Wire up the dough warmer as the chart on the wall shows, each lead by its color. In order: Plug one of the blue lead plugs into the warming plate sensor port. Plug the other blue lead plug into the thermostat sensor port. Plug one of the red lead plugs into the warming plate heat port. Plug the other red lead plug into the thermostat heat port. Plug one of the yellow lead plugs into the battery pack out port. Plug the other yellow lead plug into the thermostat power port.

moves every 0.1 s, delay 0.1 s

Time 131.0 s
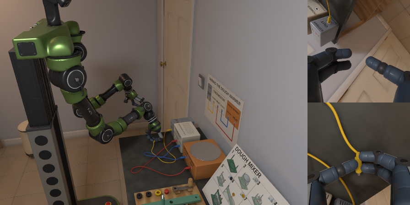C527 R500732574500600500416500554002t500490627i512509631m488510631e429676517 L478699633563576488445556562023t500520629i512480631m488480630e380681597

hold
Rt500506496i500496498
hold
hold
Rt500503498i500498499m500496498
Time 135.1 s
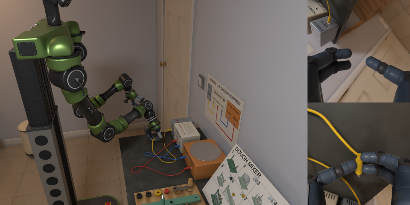C527 R500731574500600500424500565005t500489625i512511628m488511628e431674519 L478699633563576488445556562023t500520629i512480631m488480630e380682597

R530476509506530500500t500508497i500493497m500493497
R534488507505532503500m500492497
R534498504504530506500
R533506501503526508500t500509495i500492496
R530513499502520506500
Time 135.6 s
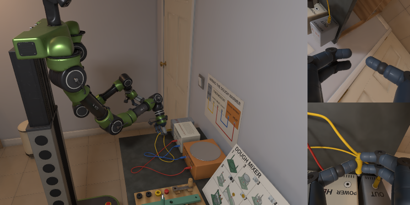C527 R512721578501600508457493590005t500489626i512511629m488511629e443667527 L478699633563576488445556562023t500520629i512480631m488480630e380681597

R527516499502513504500
R522514500501507501500
R516509501501503500500
hold
hold
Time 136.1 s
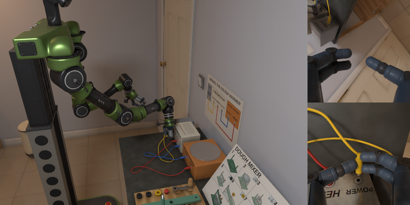C527 R523727578496599510475489596004t500490626i512511629m488511630e456658533 L478699633563576488445556562023t500520629i512480631m488480630e380681597

R500500499
hold
hold
R502499498500497499500
R504499498501494499500
R505499498501494499500
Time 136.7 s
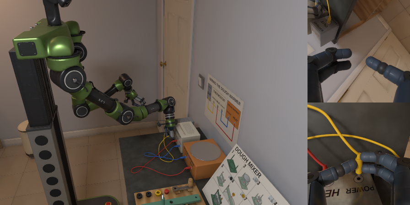C527 R524727578497599510474489596004t500490626i512511629m488511630e456657533 L478699633563576488445556562023t500520629i512480631m488480630e380681597

R504499499
hold
R501499499
hold
hold
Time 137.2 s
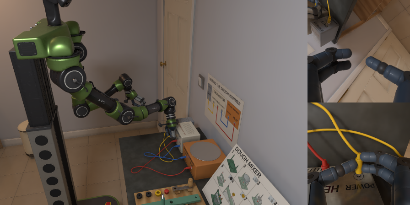C527 R526727578497599511470489595004t500490626i512511630m488511630e457657533 L478699633563576488445556562023t500520629i512480631m488480630e380681597

hold
R501499499
R502499500
R504499500
R505499500t500508496i500493496
Ri500492496m500491496
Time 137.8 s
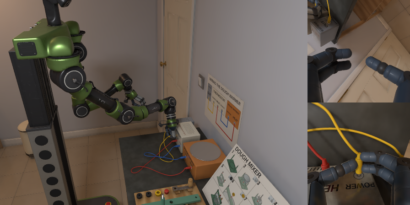C527 R526727578497599511470489595004t500490626i512511630m488511630e457656533 L478699633563576488445556562023t500520629i512480631m488480630e380681597

Rt500509495
hold
Ri500491495
hold
hold
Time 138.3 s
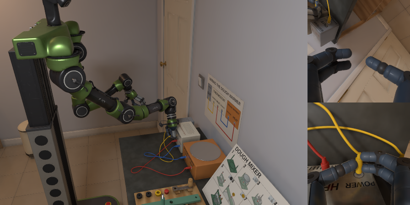C527 R527727578497599511470489595004t500490627i512511630m488511630e458655534 L478699633563576488445556562023t500520629i512480631m488480630e380681597

R504499500
R506499500
R507498501
R509498501
R511497501
R513497501
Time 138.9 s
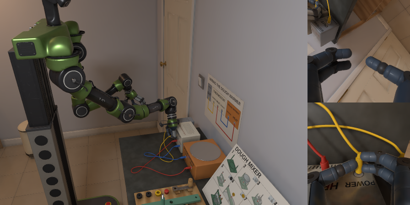C527 R527727579497599510469489595004t500490626i512511630m488511630e459654534 L478699633563576488445556562023t500520629i512480631m488480630e380681597

R511498501
R511498501
R507499500
R503499499
R499500498
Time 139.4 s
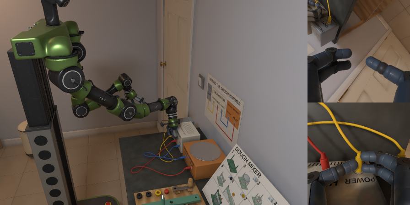C527 R528727579498599510470489595004t500490626i512511630m488510630e460652535 L477699633564576488445556562023t500520629i512480631m488480630e380681597

R497501498
R497501498
hold
hold
hold
